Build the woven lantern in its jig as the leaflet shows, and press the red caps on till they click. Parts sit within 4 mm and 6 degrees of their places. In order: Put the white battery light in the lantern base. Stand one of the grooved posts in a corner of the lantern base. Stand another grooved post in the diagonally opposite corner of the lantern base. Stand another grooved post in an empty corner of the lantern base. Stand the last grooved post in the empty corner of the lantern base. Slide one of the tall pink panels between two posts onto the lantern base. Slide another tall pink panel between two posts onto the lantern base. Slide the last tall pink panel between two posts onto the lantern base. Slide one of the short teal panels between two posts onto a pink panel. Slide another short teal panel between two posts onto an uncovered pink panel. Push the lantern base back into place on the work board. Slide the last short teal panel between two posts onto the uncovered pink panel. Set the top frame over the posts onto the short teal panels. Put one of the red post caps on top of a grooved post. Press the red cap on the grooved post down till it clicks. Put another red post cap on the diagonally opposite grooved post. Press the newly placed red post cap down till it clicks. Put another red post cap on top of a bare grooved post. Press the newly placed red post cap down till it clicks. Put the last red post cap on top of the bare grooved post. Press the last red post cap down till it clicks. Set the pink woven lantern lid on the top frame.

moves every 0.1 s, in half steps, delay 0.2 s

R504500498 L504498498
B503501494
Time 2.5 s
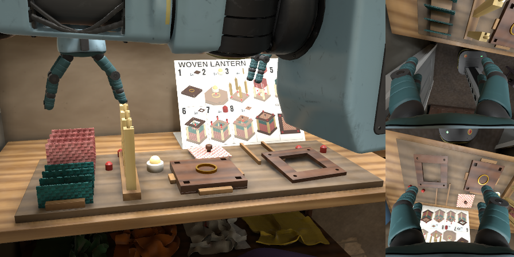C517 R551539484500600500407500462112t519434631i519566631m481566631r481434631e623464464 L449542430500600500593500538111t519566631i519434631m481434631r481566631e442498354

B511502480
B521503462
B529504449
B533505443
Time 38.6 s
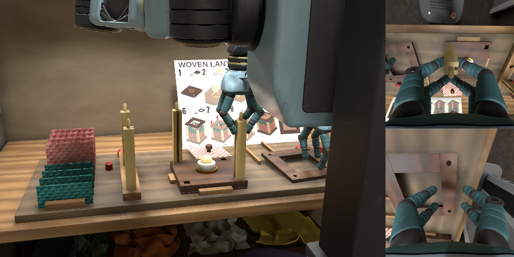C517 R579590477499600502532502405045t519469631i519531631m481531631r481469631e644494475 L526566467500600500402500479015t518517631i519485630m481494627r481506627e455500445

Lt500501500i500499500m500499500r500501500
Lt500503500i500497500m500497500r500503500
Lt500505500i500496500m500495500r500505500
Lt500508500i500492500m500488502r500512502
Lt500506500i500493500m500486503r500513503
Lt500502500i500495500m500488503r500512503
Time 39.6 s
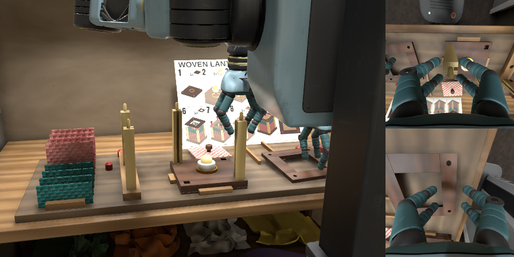C517 R579590477499600502532502405045t519469631i519531631m481531631r481469631e644494475 L526566467500600500402500479033t518525631i519476631m481478631r481522631e454501445

L501478497
L499452498
L492418502500506500500
L477398507500516500500t500501500m500499500r500501500
L440414517500542500500
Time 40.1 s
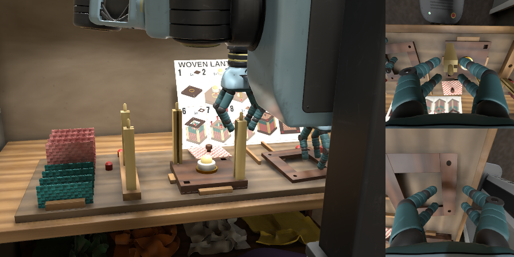C517 R579590477499600502532502405045t519469631i519531631m481531631r481469631e644494475 L526563467500600500402500479033t518524631i519475631m481476631r481524631e454499444

L403446528500568500500
L376476536498586501500
L368490539499590503500e446506422
L382496535499580503500
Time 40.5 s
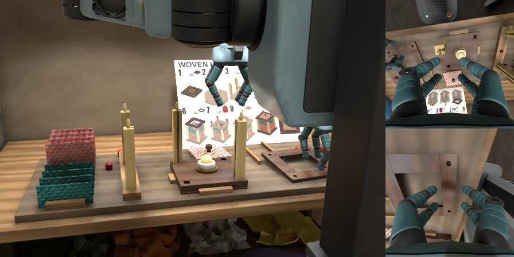C517 R579590477499600502532502405045t519469631i519531631m481531631r481469631e644494475 L519550470500600500400500498033t518525631i519475631m481475631r481525631e449495438

L403498528501568502500
L422500523501556502500
L434500520501548502500
L440500517501542502500
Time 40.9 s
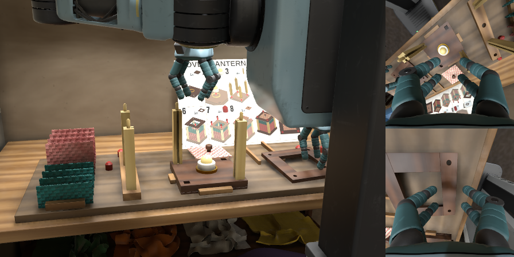C517 R579590477499600502532502405045t519469631i519531631m481531631r481469631e644494475 L499548476501600499410501544034t518525631i519475631m481475631r481525631e441496426

L441500516501542502500
L431500519501548502500
L420502522501556502500
L401502529501570502500
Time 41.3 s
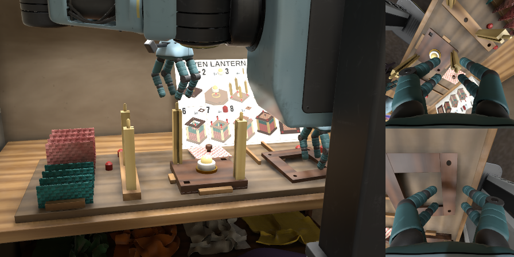C517 R579590477499600502532502405045t519469631i519531631m481531631r481469631e644494475 L488549480500600500425500566034t518525631i519475631m481475631r481525631e439498421

L390506534501578502500
L397518530501572502500
L421532524501558502500
L451542514501536502500e500502496
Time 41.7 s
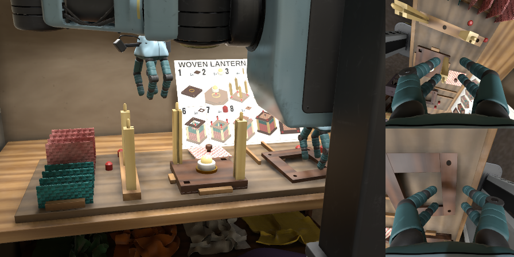C517 R579590477499600502532502405045t519469631i519531631m481531631r481469631e644494475 L473549484500600500454500589034t518525631i519475631m481475631r481525631e437499417

L477544507e499502498
L494532501e499502498
L499518498
hold
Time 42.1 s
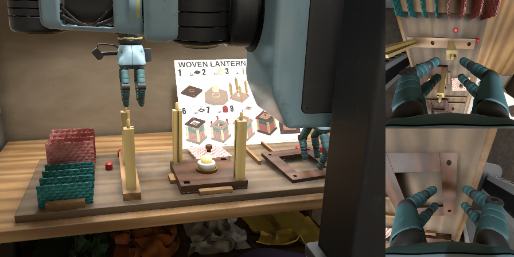C517 R579590477499600502532502405045t519469631i519531631m481531631r481469631e644494475 L462555488500600499478501598034t518525631i519475631m481475631r481525631e437500416

hold
hold
hold
hold
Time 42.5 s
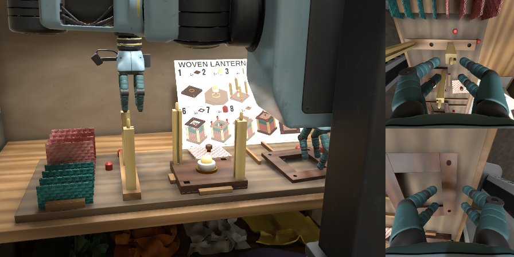C517 R579590477499600502532502405045t519469631i519531631m481531631r481469631e644494475 L462558488500600500478500598034t518525631i519475631m481475631r481525631e437500415

hold
L504496498
hold
hold
L504498498
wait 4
L502498499
hold
hold
L502518499500502500500
L501538502
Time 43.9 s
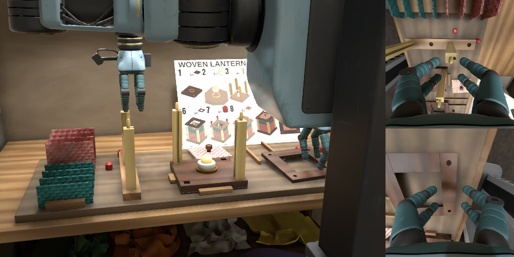C517 R579590477499600502532502405045t519469631i519531631m481531631r481469631e644494475 L462558488500600500478500598034t518525631i519475631m481475631r481525631e437500416

L500552500t500496499i500506499m500507498r500493498
L502550499t500498500i500502500m500502500r500498500
L501534497t500494499i500508498m500509498r500491498
L503518496t500501501i500499501m500499501r500501501
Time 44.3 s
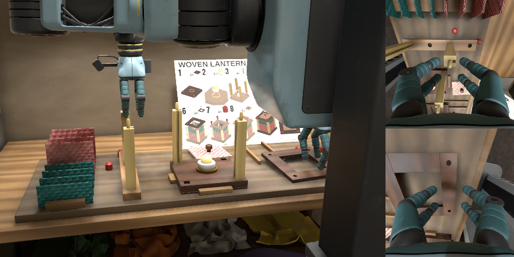C517 R579590477499600502532502405045t519469631i519531631m481531631r481469631e644494475 L462563488500600500479500598033t518525631i519476630m481476631r481524631e437501416

Lt500501501m500498501r500502501
Lt500497500i500502501m500502501r500498501
Lt500495500
Lr500495500
